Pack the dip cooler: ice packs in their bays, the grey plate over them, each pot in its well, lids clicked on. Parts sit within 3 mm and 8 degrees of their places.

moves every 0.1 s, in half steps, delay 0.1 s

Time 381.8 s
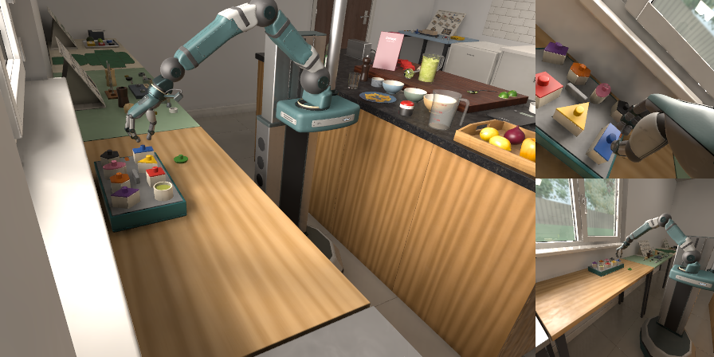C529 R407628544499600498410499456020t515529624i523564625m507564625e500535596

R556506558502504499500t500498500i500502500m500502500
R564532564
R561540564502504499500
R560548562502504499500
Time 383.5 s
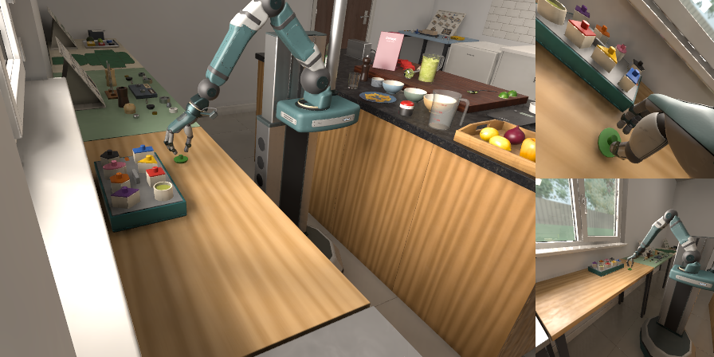C529 R431651568500600500408500461024t515527624i524566625m507566625e505528603

R500526500t500505500i500496500m500495500
R501516502t500504500i500496500m500495500
R501506502t500504500i500496500m500495500
Rt500504500i500495500m500495500
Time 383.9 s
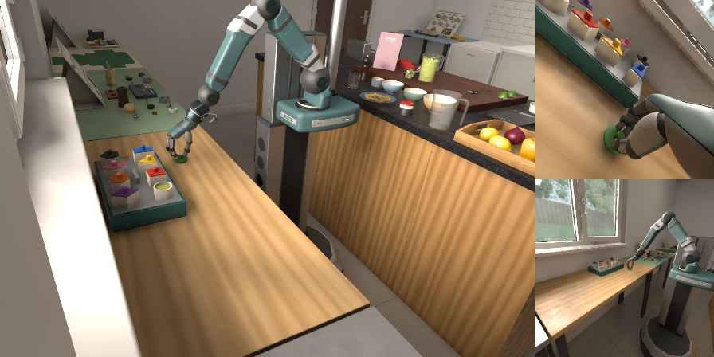C529 R431656568500600500408500461012t515533624i524561625m507560626e502531602

Rt500499500i500495500m500499500
Ri500497500
Rt500505498i500499499m499497498
Rt501510497m499496498
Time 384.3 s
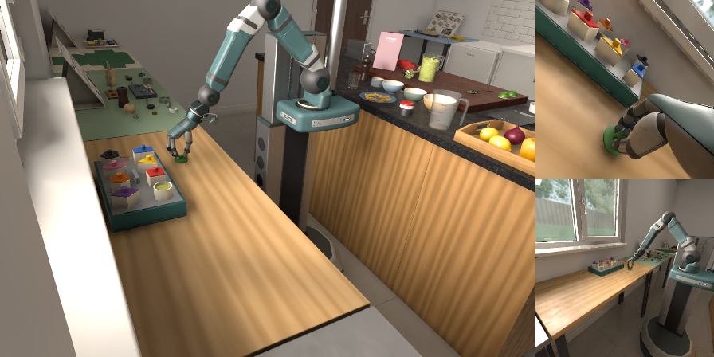C529 R431656568500600500408500461011t515532625i524557626m507558626e502531602

R499498498t500508498
R498480494i499498499m500497499
R498456487500498500500t500505499
R497432470500494500500
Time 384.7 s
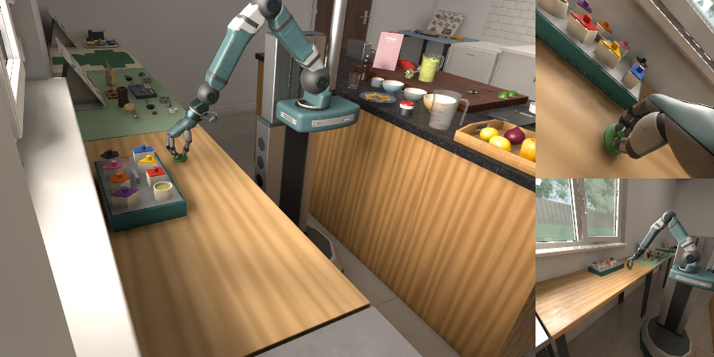C529 R431653567500600500408500461008t516535624i524559625m506558625e503530602

R495416454500492500500
R491408442500490500500
R492408436500490500500
R490410434500490500500
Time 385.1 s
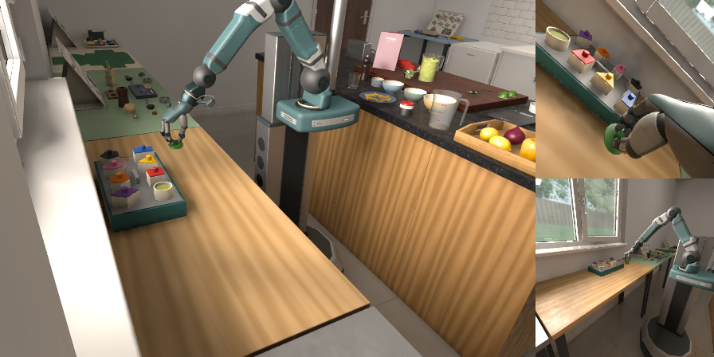C529 R429635557500600500411500455009t516535624i523558625m506558625e511524603

R492412433500490500500
R492410433500490500500
R492412433500490500500
R492414433500490500500
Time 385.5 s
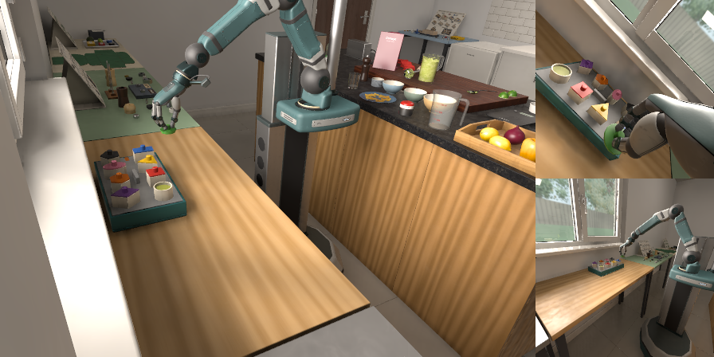C529 R427616543500600500414500449009t516535624i523558625m506558625e516522601

R492418436500492500500
R494434449500494500500
R496456465500496500500
R499478483
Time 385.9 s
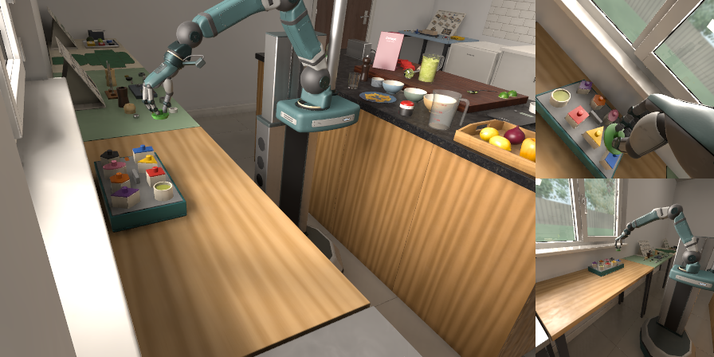C529 R425600532500600500417500444009t516535624i523558625m506558625e517522599

R501492494
R502498499
hold
B501500500
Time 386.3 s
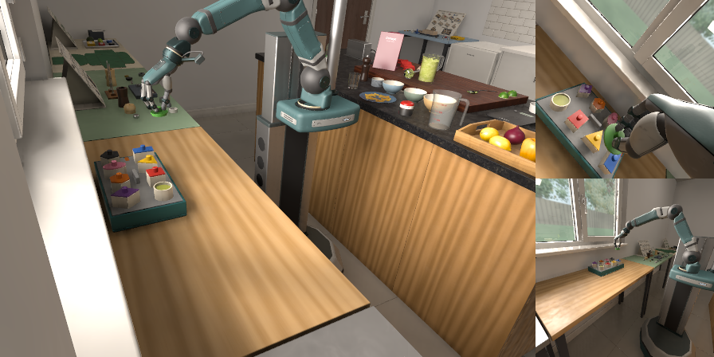C529 R425599530500600500418500443009t516535624i523558625m506558625e517523598

B509500498
B524500495
B539500493
B548500491
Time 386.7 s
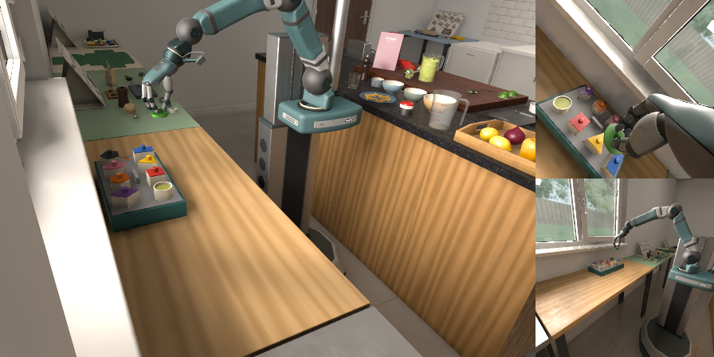C529 R427598526500600500417500444009t516535624i523558625m506558625e519523594

B549500491
B542500491
B529500494
Rt499506499
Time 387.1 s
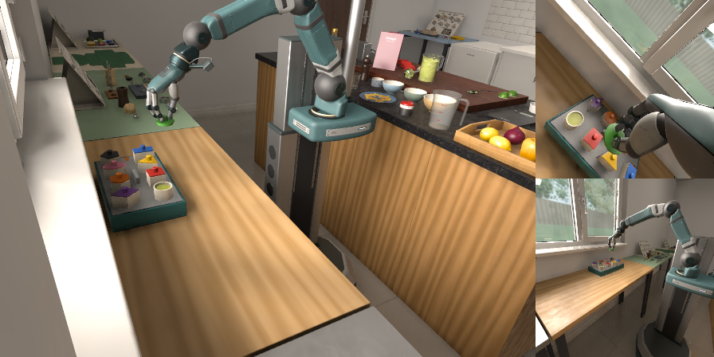C529 R434599511500600500416500446009t516535624i523558625m506558625e527523578

hold
hold
hold
hold
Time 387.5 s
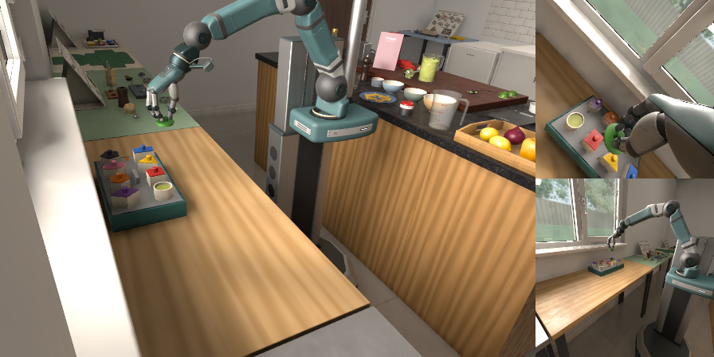C529 R434599511500600500416500446008t515535625i523558625m506558626e528523575

hold
R500502500
R502516486500498500500
R503536470
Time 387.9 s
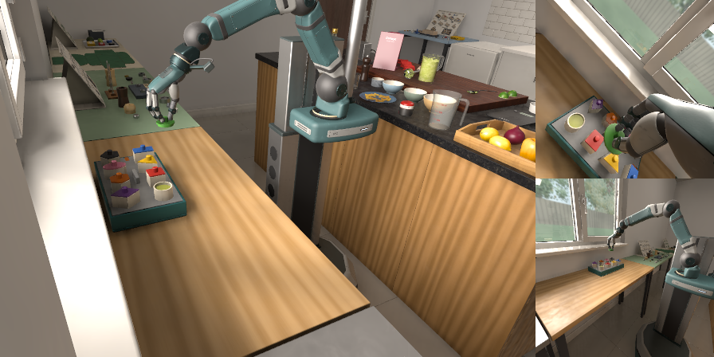C529 R434599510500600500416500446008t515535625i523558625m506558626e528523575

R502560453497496500500
R501576439496494501500
R504586432497492502500
R504586432497492500500t500507498
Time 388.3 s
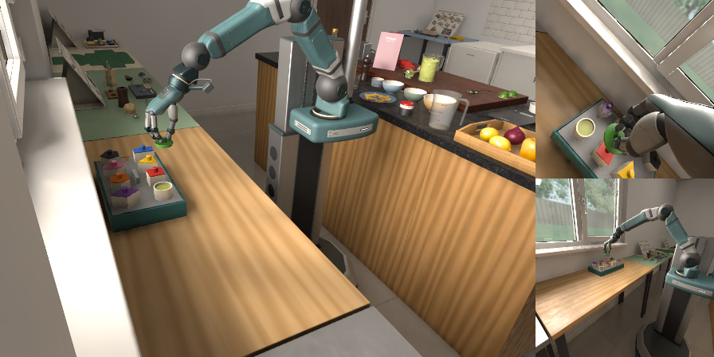C529 R434613499500600498418499443008t515535625i523558625m506558626e524528569

R505580441497494500500t500508497i500497499m500496498
R505568454496496501500
R504554469m500495498
R503542480498498501500
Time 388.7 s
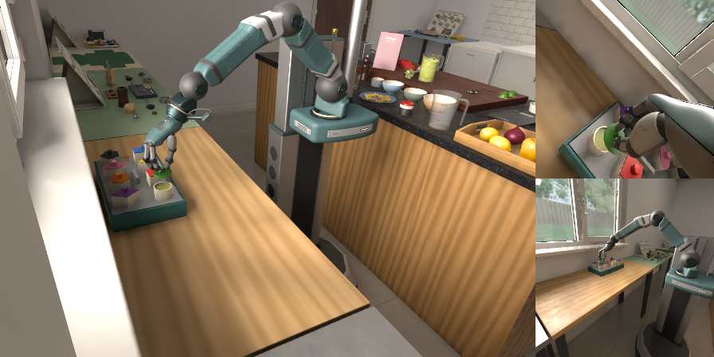C529 R435629488500600497420498440008t515535624i524558625m506558625e517537560

R502524489
hold
hold
R501500502
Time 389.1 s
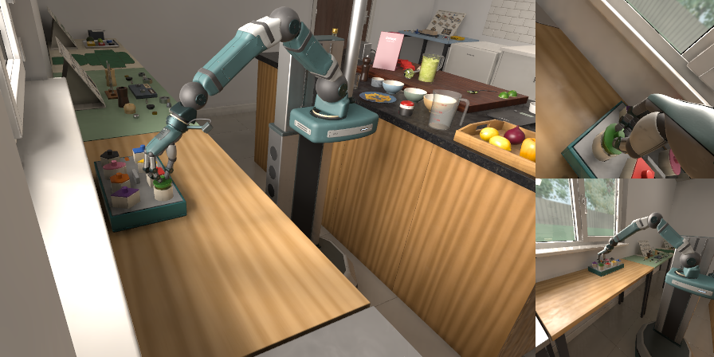C529 R435633486500600497421498439008t515535624i524558625m507558626e516540558

hold
hold
R500498500
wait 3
R501506502
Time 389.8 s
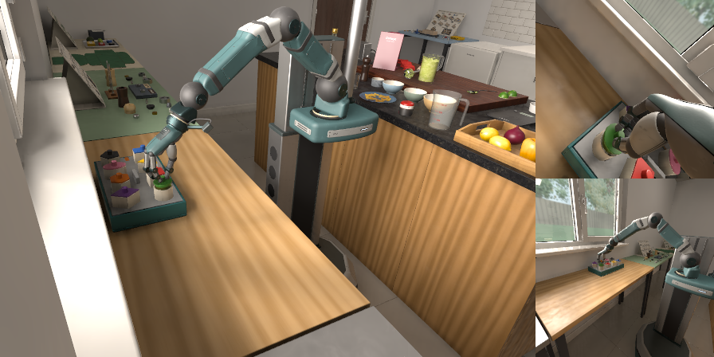C529 R435633486500600497421498439008t515535624i524558625m507558626e516540558

R501512502500498503500
R500516500
R500516500
R500518500
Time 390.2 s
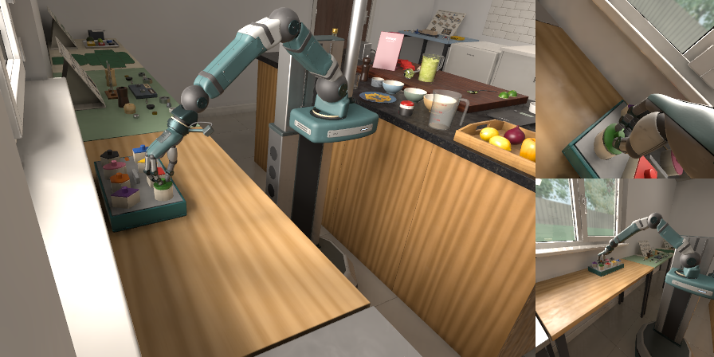C529 R435636486499600496421497439008t515535624i524558625m507558626e515540558

R500518500
R500520500
hold
hold
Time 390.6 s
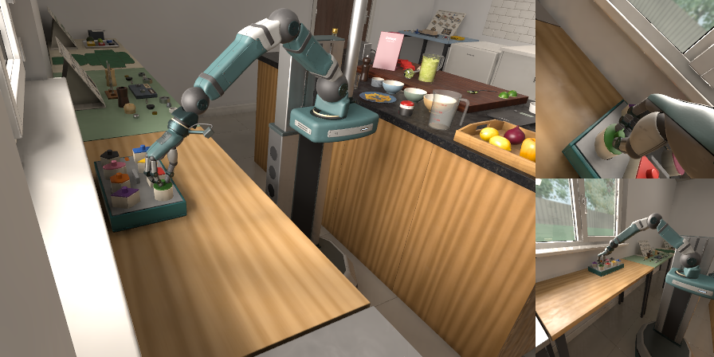C529 R435636486498600496421496439008t515535624i524558625m507558625e515541557

R500516500
R500508500
R501498502
R501488502
R500480500
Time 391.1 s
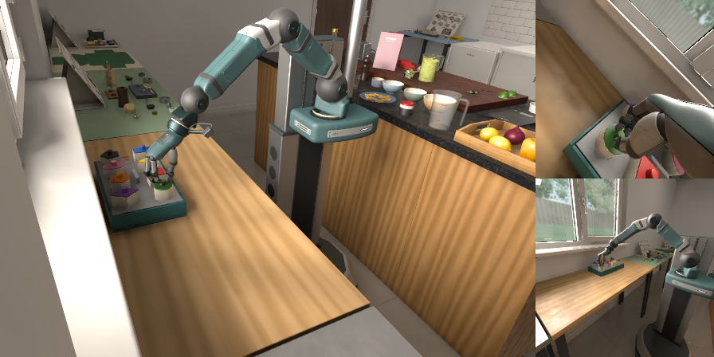C529 R435636486499600497421497439008t515535624i524558625m507558625e515541557

R500484500
hold
Rt501508498i499496499
hold
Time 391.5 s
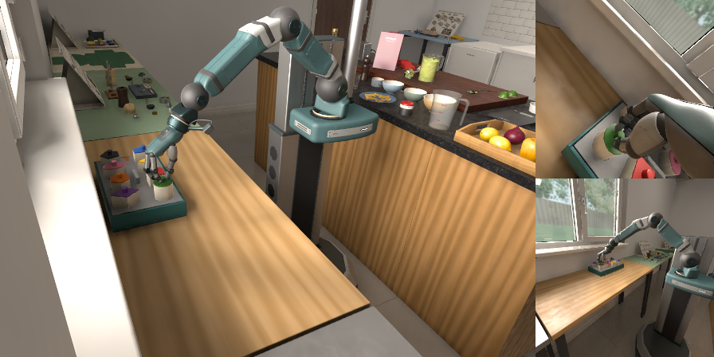C529 R435634486499600496421497439008t515535624i524558625m507558625e516540558

hold
R500508500
R500516500t500505499i499498499m500497499
R500512500t500502500i500499500m500499500
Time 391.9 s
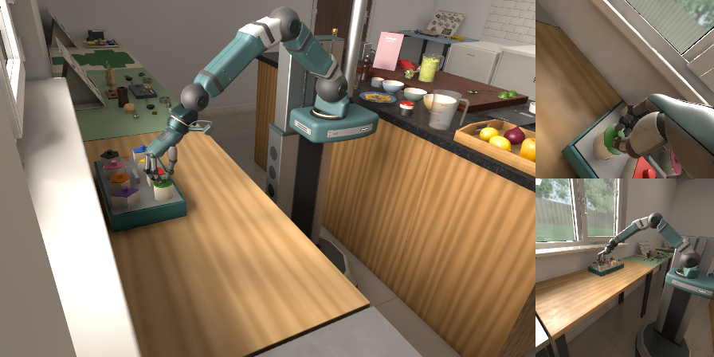C529 R435635486499600496421497439008t516535624i524558625m507558625e516540558

Rt500499500i500501500m500501500
Rt500497500i500503500m500503500
Rt500495500i500505500m500505500
hold
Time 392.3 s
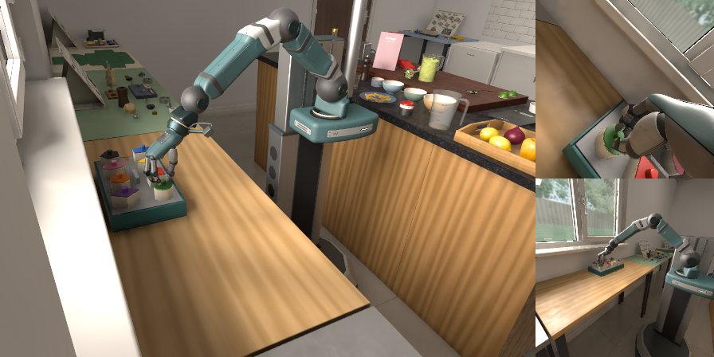C529 R435636486499600496421497439013t515533625i524560625m507560626e515541558

Rt500498500m500504500
hold
hold
hold
R500496500
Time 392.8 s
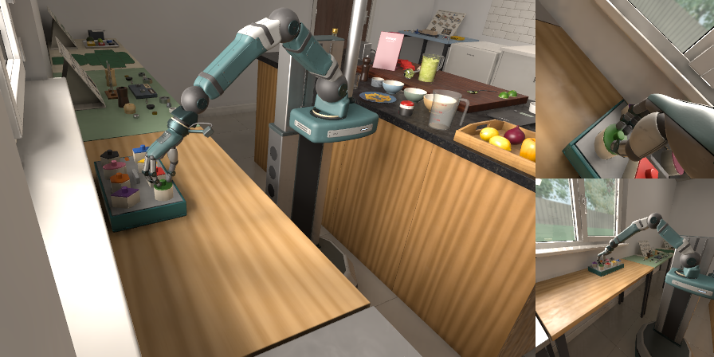C529 R435636486499600496421497439019t515530625i524564625m507565626e515541558

R500480500
R503458500
R512430509
R523414520t500495500i500505500m500504500
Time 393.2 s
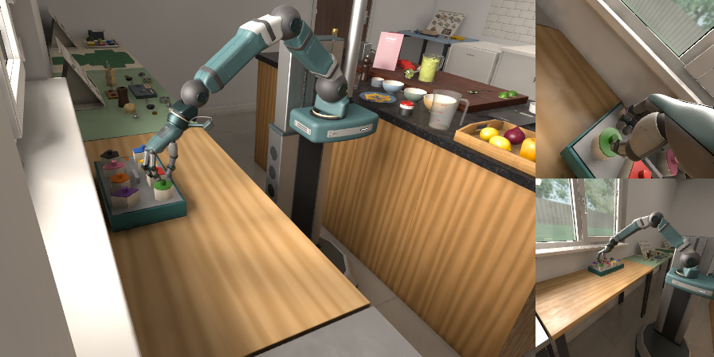C529 R435630486499600496421497439020t515530625i524564625m507565626e517539559

R543420540502498499500t500483500i500517500m500516500
R561434554504498499500t500480500i500520500m500519500
R568442559505498496500i500514500
R566446558505498496500
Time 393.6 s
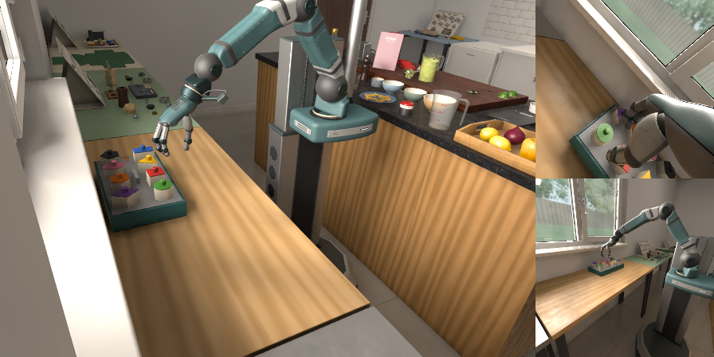C529 R446614495499600497422497438052t515513625i524581626m507581626e527527567

R552460546
R536474531503498498500
R517488515
hold
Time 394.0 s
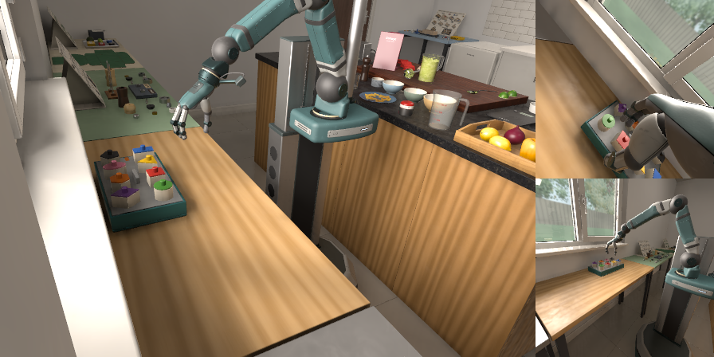C529 R456606504500600499422499437060t515509625i524584626m507585626e538518576

hold
R500500500
hold
hold
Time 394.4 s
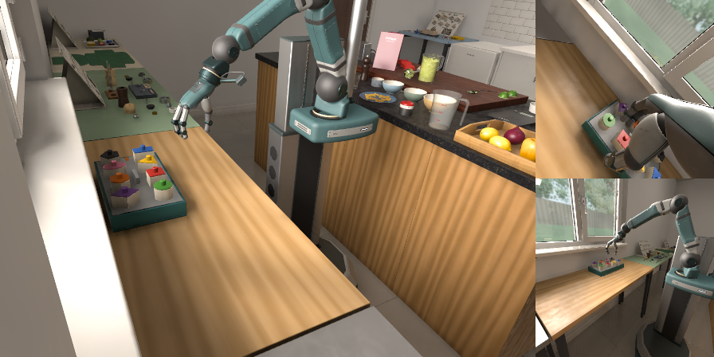C529 R456606504500600500423500437060t515509625i524584626m507585626e538518577

hold
hold
hold
hold
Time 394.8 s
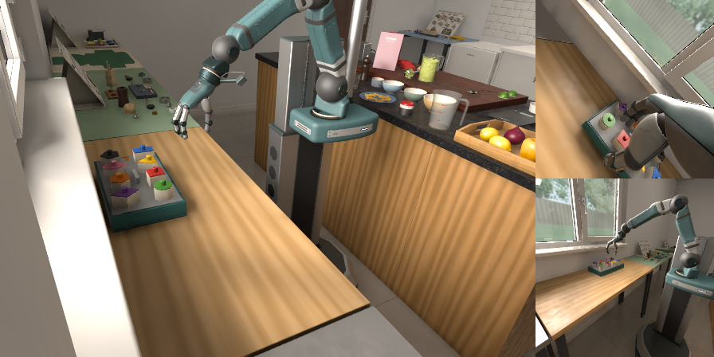C529 R456606504500600500423500437060t515509625i524584626m507585626e538518577

hold
hold
hold
hold
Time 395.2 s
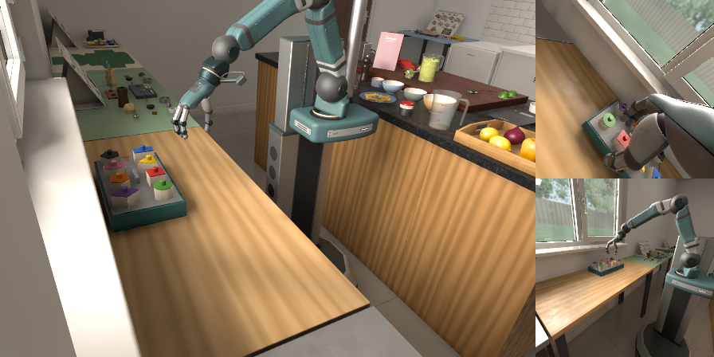C529 R456606504500600500423500437060t515509625i524584626m507585626e538518577

done
